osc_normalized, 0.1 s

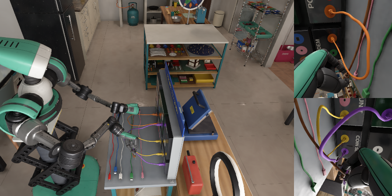R 548 -194 880, 17 -75 -65, 98 21 1, 0, tips -2 48 119, 18 49 124, 6 46 62, -10 43 56, -22 42 51. L 562 208 840, 16 75 -64, -98 21 0, 2, tips 13 -34 125, 17 -57 127, 7 -45 63, -10 -43 56, -22 -42 51. Base. Camera 568 -888 1840, 5 78 -62, 100 -5 2

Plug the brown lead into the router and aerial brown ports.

[-0.036, 0.075, 0.114, -0.001, 0.008, 0.095, 1.00, -0.002, 0.014, -0.004, -0.003, -0.013, -0.007, 0.000, 0.000, 0.000, 0.000, 0.000, 0.000, 0.000, 0.000, 0.000, 0.003, 0.008, 0.050, 0.000, 0.001, -0.096, 0.99, 0.000, 0.000, 0.000, 0.000, 0.000, 0.000, 0.000, 0.000, 0.000, 0.000, 0.000, 0.000, 0.000, 0.000, 0.000, 0.000, 0.000, 0.000]
